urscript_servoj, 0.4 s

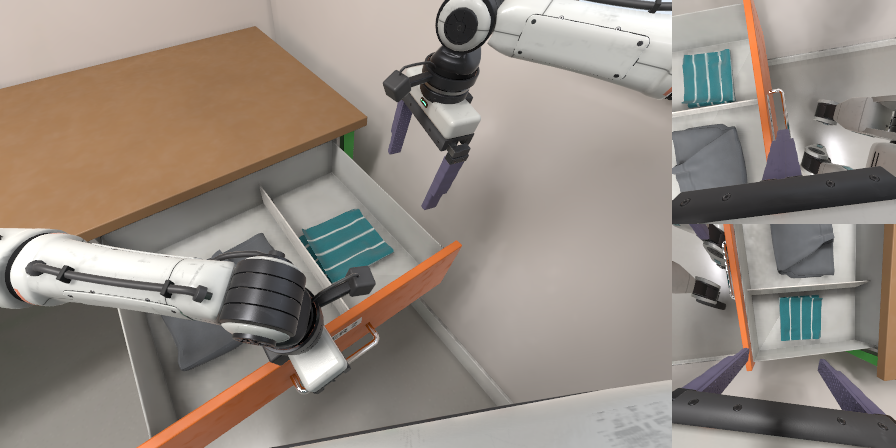R joints 91 41 -91 90 88 -85 -53, 532 -209 929, 8 4 -100, 98 19 9, 127. L joints 71 19 -97 125 59 -81 42, 283 -17 819, 9 -19 -98, -91 -41 0, 0. Torso joints 360. Base. Head -9 53. Camera 143 -11 1321, 60 -9 -80, -15 -99 0
servoj([1.5821, 0.7171, -1.5801, 1.5622, 1.5426, -1.4857, -0.9185]) # right
rq_move(2) # right
servoj([1.2317, 0.3339, -1.7010, 2.1806, 1.0291, -1.4064, 0.7343]) # left
rq_move(255) # left
set_torso([0.360])
set_base([0.000, 0.000, 0.0000])
set_head([-0.1510, 0.9199])

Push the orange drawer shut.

servoj([1.5881, 0.7500, -1.5753, 1.6072, 1.5483, -1.4949, -0.8108]) # right
servoj([1.1475, 0.3567, -1.8297, 2.1496, 0.8522, -1.3283, 0.7530]) # left
rq_move(254) # left
set_torso([0.359])
set_base([0.000, 0.000, 0.0002])
